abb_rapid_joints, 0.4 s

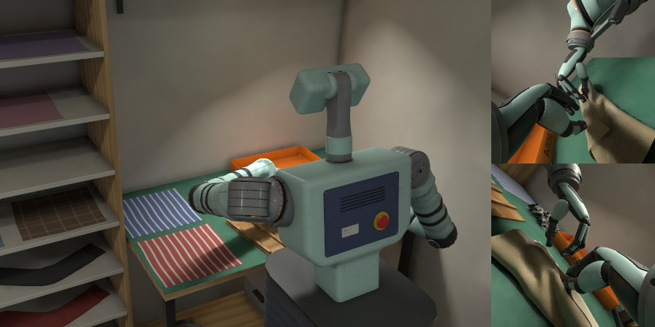R joints -2 35 -7 133 33 -60 35, 444 -245 49, 39 8 -92, 89 20 40, 0, tips 13 33 105, 19 41 105, 4 36 104. L joints 73 16 -67 76 101 -41 -22, 462 -185 63, 0 -34 -94, -1 94 -34, 21, tips 13 -23 104, 17 -56 105, 3 -56 105. Torso joints 197. Base. Camera -899 811 1013, 78 -44 -44, -49 -87 2
T_ROB_R: MoveAbsJ [-1.7,34.8,-6.8,132.5,32.5,-60.2,35.3], vmax, fine, tool0;
T_ROB_R: g_MoveTo 0.0;
T_ROB_R: Set_thumb [13.5,32.7,104.7];
T_ROB_R: Set_index [18.7,40.7,105.1];
T_ROB_R: Set_middle [4.3,36.3,104.4];
T_ROB_L: MoveAbsJ [73.0,16.2,-67.3,76.3,100.7,-40.6,-22.3], vmax, fine, tool0;
T_ROB_L: g_MoveTo 20.7;
T_ROB_L: Set_thumb [12.7,-22.5,104.4];
T_ROB_L: Set_index [17.3,-55.8,104.9];
T_ROB_L: Set_middle [3.3,-56.0,104.9];
Set_torso [197.0];
Set_base [0.0,0.0,0.0];

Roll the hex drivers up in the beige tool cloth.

T_ROB_R: Set_thumb [16.0,59.8,91.2];
T_ROB_R: Set_index [14.9,22.8,95.4];
T_ROB_R: Set_middle [4.1,28.7,99.5];
T_ROB_L: MoveAbsJ [72.5,15.8,-67.2,75.6,100.7,-40.5,-23.2], vmax, fine, tool0;
T_ROB_L: g_MoveTo 20.6;
T_ROB_L: Set_thumb [12.5,-21.9,104.1];
T_ROB_L: Set_index [17.2,-55.7,104.9];
T_ROB_L: Set_middle [3.2,-56.3,104.5];
